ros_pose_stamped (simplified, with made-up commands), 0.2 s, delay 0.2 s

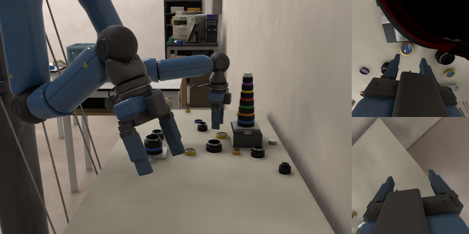R 395 -398 207, 37 -21 -91, -50 -87 0, 94. L 530 255 60, 0 0 -100, -25 -97 0, 55. Base. Camera 468 -1015 480, -7 95 -30, 100 7 -1
right_pose: {position: {x: 0.3954, y: -0.3984, z: 0.2073}, orientation: {x: 0.943, y: -0.252, z: 0.209, w: 0.056}}
right_gripper: {position: 0.0940}
left_pose: {position: {x: 0.5300, y: 0.2552, z: 0.0604}, orientation: {x: 0.992, y: -0.124, z: -0.001, w: 0.001}}
left_gripper: {position: 0.0548}
base: {forward: 0.0000, left: 0.0000, turn_left: 0.000}

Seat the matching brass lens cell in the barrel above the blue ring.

right_pose: {position: {x: 0.3954, y: -0.3986, z: 0.2072}, orientation: {x: 0.943, y: -0.252, z: 0.208, w: 0.056}}
left_pose: {position: {x: 0.5428, y: 0.2646, z: 0.0507}, orientation: {x: 0.995, y: -0.098, z: -0.001, w: 0.001}}
base: {forward: 0.0001, left: -0.0001, turn_left: 0.000}
